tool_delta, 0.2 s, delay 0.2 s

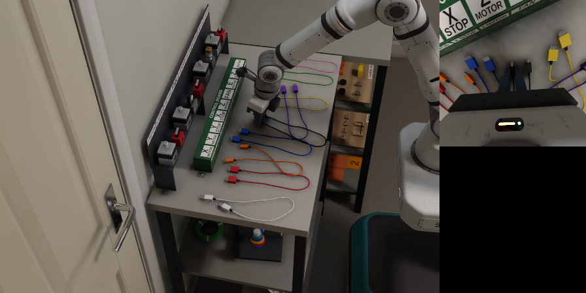R 42 1292 1297, -15 98 9, 52 0 85, 10. Base. Camera 1314, -4 73 68, 100 6 0

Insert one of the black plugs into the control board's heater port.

R526531461502500491490
